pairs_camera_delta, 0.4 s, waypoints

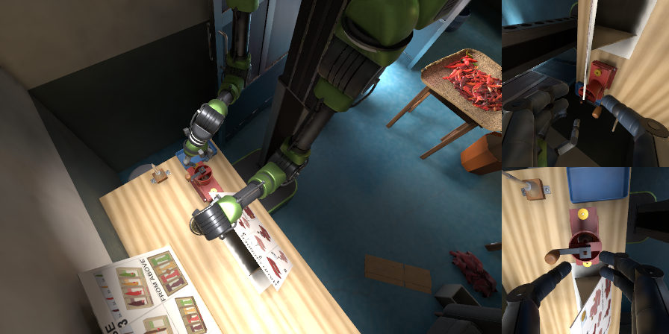R -207 -26 977, -8 42 91, 80 -52 31, 37, tips 0 -28 146, 12 27 147, -12 27 147. L -138 142 868, 6 -21 98, -73 66 19, 46, tips 0 32 145, 12 -31 147, -12 -31 147. Base. Camera 1963, 8 -42 -91

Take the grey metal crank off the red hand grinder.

R: position x=-1 y=+29 z=+47 rotation rx=+0.0 ry=+0.3 rz=+0.5 grip=+1 thumb thumb_x=+0 thumb_y=+0 thumb_z=+0 index index_x=+0 index_y=+0 index_z=+0 middle middle_x=+0 middle_y=+0 middle_z=+0 | L: position x=+9 y=-5 z=+48 grip=-19 thumb thumb_x=+0 thumb_y=-10 thumb_z=+0 index index_x=+0 index_y=+9 index_z=+0 middle middle_x=+0 middle_y=+9 middle_z=+0 | base forward=+0 left=+0 turn_left=+0.0
